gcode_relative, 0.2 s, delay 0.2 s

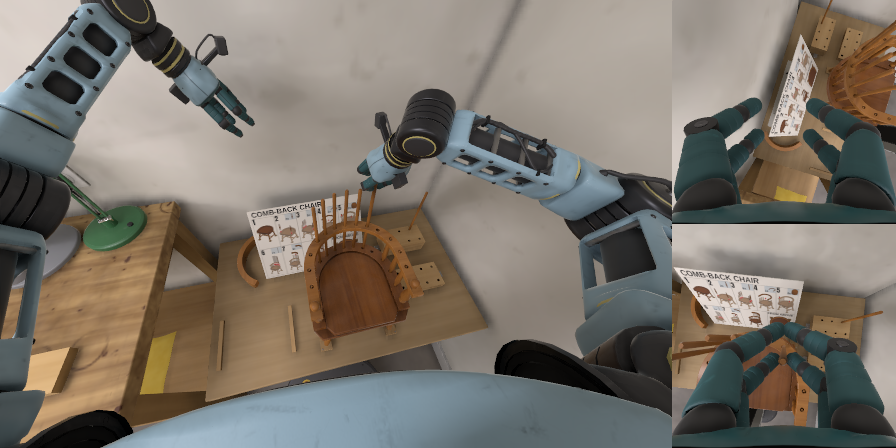R 503 -153 528, 48 9 -87, 20 -98 1, 0, tips 19 -6 130, 19 7 130, -19 10 132, -19 -12 132. L 646 140 616, 17 -45 -88, -93 -37 0, 42, tips 18 29 131, 19 -29 131, -19 -29 131, -19 29 131. Base. Head -8 54. Camera 127 -10 895, 58 -8 -81, -14 -99 0

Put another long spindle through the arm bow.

T1 G91 G1 X-0.2 Y0.0 Z-3.9 A0.0 B0.0 C0.0 S0.5
T2 G91 G1 X0.0 Y0.0 Z0.0 A0.0 B0.0 C0.0 S42.2
